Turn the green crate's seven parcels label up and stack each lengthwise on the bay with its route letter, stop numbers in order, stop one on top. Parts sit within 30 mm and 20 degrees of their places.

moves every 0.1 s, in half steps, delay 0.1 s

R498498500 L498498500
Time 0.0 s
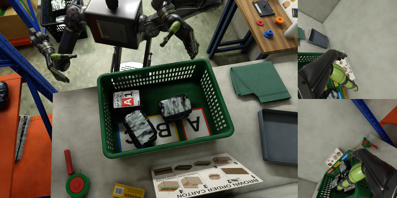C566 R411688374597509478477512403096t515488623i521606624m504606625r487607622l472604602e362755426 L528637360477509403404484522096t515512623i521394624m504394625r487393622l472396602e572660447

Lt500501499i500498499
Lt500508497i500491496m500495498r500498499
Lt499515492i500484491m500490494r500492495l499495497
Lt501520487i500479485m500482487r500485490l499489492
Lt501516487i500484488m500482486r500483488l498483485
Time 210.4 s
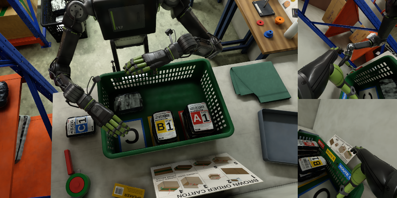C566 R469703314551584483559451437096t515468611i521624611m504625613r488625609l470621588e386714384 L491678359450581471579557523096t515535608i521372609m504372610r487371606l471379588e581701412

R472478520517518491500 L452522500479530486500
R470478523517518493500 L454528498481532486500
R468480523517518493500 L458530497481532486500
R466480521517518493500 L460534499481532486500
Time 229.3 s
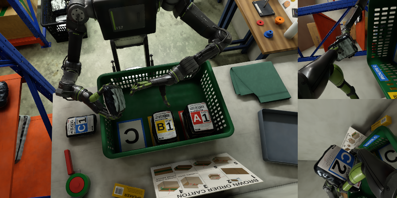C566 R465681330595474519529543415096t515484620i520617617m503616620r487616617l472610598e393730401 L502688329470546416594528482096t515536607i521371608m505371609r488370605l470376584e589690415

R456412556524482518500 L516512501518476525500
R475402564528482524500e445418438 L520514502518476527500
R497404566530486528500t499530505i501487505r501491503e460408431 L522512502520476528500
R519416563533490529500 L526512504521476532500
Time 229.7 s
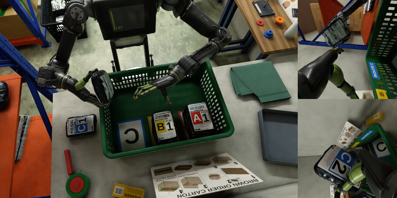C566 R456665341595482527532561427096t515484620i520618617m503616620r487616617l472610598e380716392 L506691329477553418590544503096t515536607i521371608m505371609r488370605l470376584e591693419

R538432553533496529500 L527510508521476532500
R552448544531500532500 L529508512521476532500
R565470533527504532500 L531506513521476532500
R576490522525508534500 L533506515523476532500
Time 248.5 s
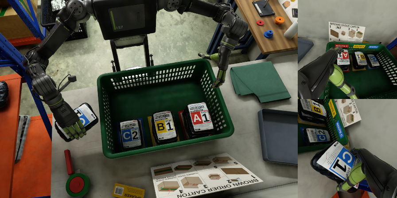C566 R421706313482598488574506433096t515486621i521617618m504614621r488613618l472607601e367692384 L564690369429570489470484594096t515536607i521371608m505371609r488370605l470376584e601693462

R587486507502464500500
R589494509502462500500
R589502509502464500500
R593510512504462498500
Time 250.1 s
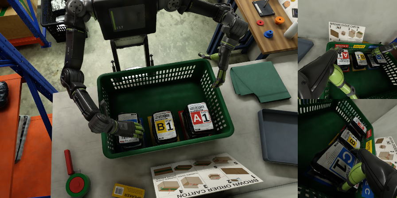C566 R477739311499600491598503518096t515486621i521617618m504614621r487613618l472607601e409701367 L565690369429569489470484594096t515536607i521371608m505371609r488370605l470376584e601693462

hold
hold
hold
hold
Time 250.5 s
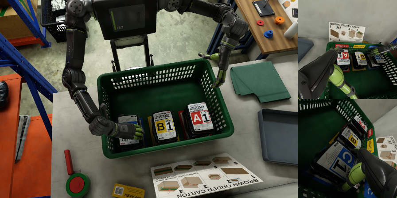C566 R476741310500600491598502518096t515486621i521617618m504614621r488613618l472607601e410702367 L565690369429569489470484594096t515536607i521371608m505371609r488370605l470376584e601693462

hold
hold
R496496500
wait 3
R500508504500496500500
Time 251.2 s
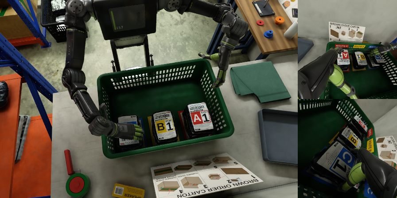C566 R476741310500600491598502518096t515486621i521617618m504614621r488613618l472607601e410701367 L565690369429569489470484594096t515536607i521371608m505371609r488370605l470376584e601693462

R504520504500494500500
R504524506500494500500
R502522504500494500500
R500520502
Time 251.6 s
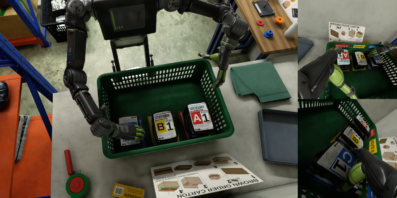C566 R477745310500600491598502521096t515486621i521617618m504614621r488613618l472607601e412702368 L565690369429569489470484594096t515536607i521371608m505371609r488370605l470376584e601693462

R500516502
R498512502500498498500
R498510502
R498504502500500500500
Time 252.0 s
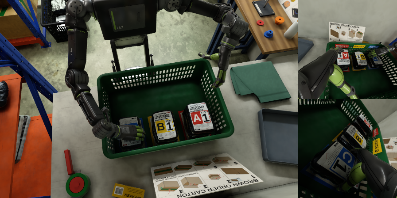C566 R478750310500600491597502524096t515486621i521617618m504614621r488613618l472607601e414703368 L565690369429569489470484594096t515536607i521371608m505371609r488370605l470376584e601693462

Rt498524503i499484505r500489503
hold
hold
R498502502t499512502i500492503m500494501r501495502
Rt499500500i500500501m501500500r501500500l500501500
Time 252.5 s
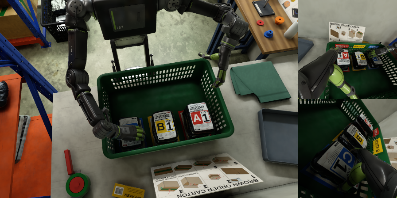C566 R478751310500600491597502524096t515486621i521616617m504614621r487612619l472607601e414703368 L565690369429569489470484594096t515536607i521371608m505371609r488370605l470376584e601693462

Rt500498499i500502499m500502499r500502499l500502498
Rt499496497i500503497m500504497r500504497l500504497
Rt500491496i500508493m500506495r500511492l499514488
Rt502483489i500512490m500510492r500509493l499511490
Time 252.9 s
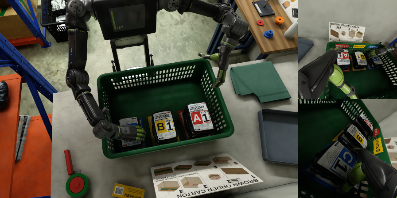C566 R478751310500600491597502524096t514482619i521620615m504618619r488616616l472610598e414704368 L565690369429569489470484594096t515536607i521371608m505371609r488370605l470376584e601693462

Rt501488493i500506495r500508494l499507493
Rt497495495i500500501r500504497l499504496
Rt499500499i500497503
Rr500501499
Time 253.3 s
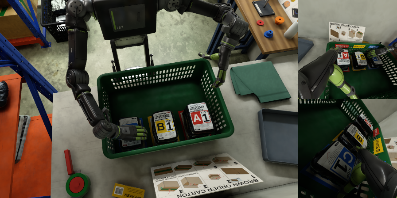C566 R478751310500600491597502524096t515468611i521628609m504626612r488626609l470621588e414704368 L565690369429569489470484594096t515536607i521371608m505371609r488370605l470376584e601693462

hold
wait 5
R498480502
R498450502
R500424504502506496500
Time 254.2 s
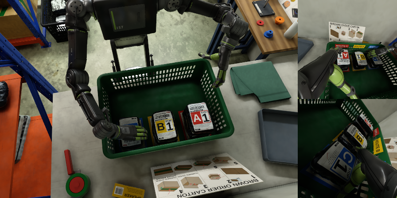C566 R478750310500600491597502524096t515468610i521626611m504627612r487627608l470622587e414703368 L565690369429569489470484594096t515536607i521371608m505371609r488370605l470376584e601693462

R505416512505516492500
R505424518509524487500e470496502
R504438520511528485500
R502446520513530483500
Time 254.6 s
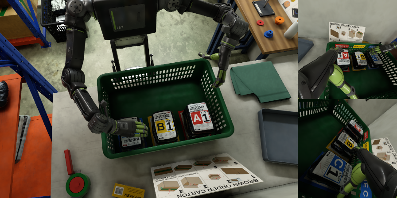C566 R479734312505600494599496513096t515468610i521626611m504627612r487627608l470622587e409701367 L565690369429569489470484594096t515536607i521371608m505371609r488370605l470376584e601693462

R500452520513530483500
R496456520513530485500
R494458521513530487500
R490456521515530487500
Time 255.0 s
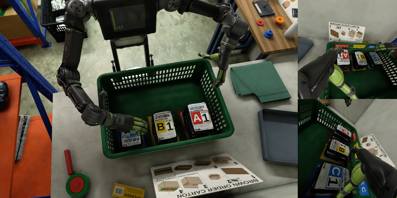C566 R480723317516599501598484489096t515468610i521626611m504627612r487627608l470622587e402704370 L565690369429569489470484594096t515536607i521371608m505371609r488370605l470376584e601693462

R486458519515530485500
R482462520515530487500
R478462520515530487500
R476462520517530487500
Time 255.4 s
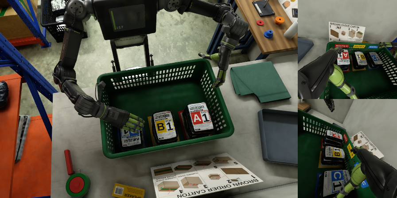C566 R477714321527596507591477465096t515468610i521626611m504627612r487627608l470622587e396706374 L565690369429569489470484594096t515536607i521371608m505371609r488370605l470376584e601693462

R471462518517530489500
R465464519517530489500
R459466519517530489500
R453466520519530488500
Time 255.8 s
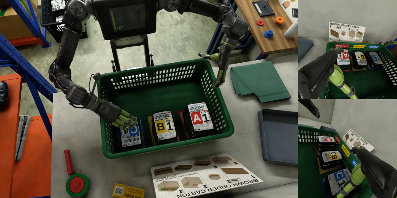C566 R472706325538592511578475442096t515468610i521626611m504627612r487627608l470622587e389708378 L565690369429569489470484594096t515536607i521371608m505371609r488370605l470376584e601693462

R449466518519528490500
R445468519519528490500
R442472521519528490500
R438474521521528490500
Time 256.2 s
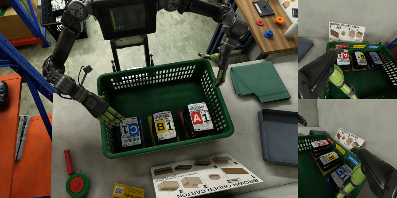C566 R462699329548587514561479423096t515468610i521626611m504627612r487627608l470622587e380707383 L565690369429569489470484594096t515536607i521371608m505371609r488370605l470376584e601693462

R434476522521528490500
R428478522521528492500
R426480522521526492500
R422482523521526492500
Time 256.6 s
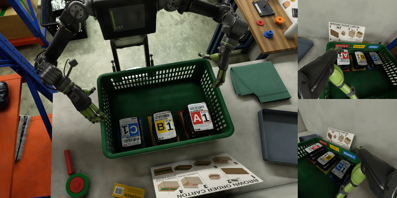C566 R448694333557581516541488410096t515468610i521626611m504627612r487627608l470622587e369705391 L564690369429569489470484594096t515536607i521371608m505371609r488370605l470376584e601693462

R420486523522526494500
R418488523524526494500
R420492523524526494500
R428494522520522494500
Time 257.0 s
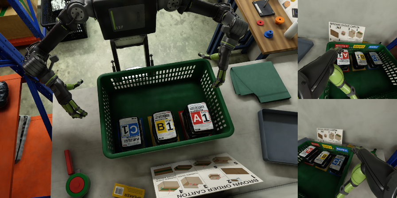C566 R430691338565574516521503402096t515468610i521626611m504627612r487627608l470622587e358701403 L564690369429569489470484594096t515536607i521371608m505371609r488370605l470376584e601693462

R435496519518520495500
R453498514514514497500
R477498508
hold
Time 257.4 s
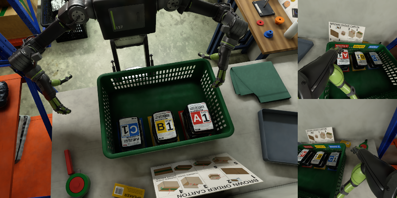C566 R417690341570570515506515401096t515468610i521626611m504627612r487627608l470622587e353700411 L564690369429569489470484594096t515536607i521371608m505371609r488370605l470376584e601693462

hold
hold
hold
R500498502
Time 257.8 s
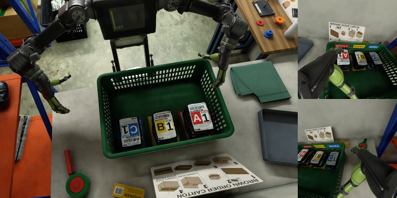C566 R416690341570570516506516401096t515468610i521626611m504627612r487627608l470622587e353699412 L564690369429569489470484594096t515536607i521371608m505371609r488370605l470376584e601693462

R502498502
hold
hold
hold
hold
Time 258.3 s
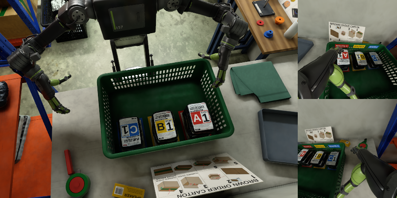C566 R417690341570570516506516401096t515468610i521626611m504627612r487627608l470622587e353699412 L564690369429569489470484594096t515536607i521371608m505371609r488370605l470376584e601693462

hold
hold
hold
hold
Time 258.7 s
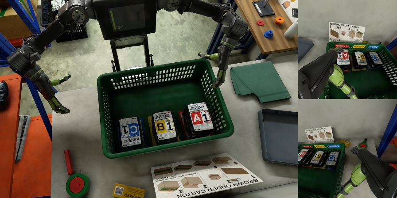C566 R417690341570570516506516401096t515468610i521626611m504627612r487627608l470622587e353699412 L564690369429569489470484594096t515536607i521371608m505371609r488370605l470376584e601693462

hold
hold
hold
hold
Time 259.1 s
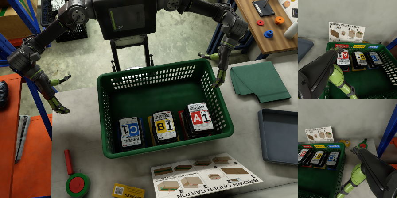C566 R417690341570570516506516401096t515468610i521626611m504627612r487627608l470622587e353699412 L564690369429569489470484594096t515536607i521371608m505371609r488370605l470376584e601693462

done
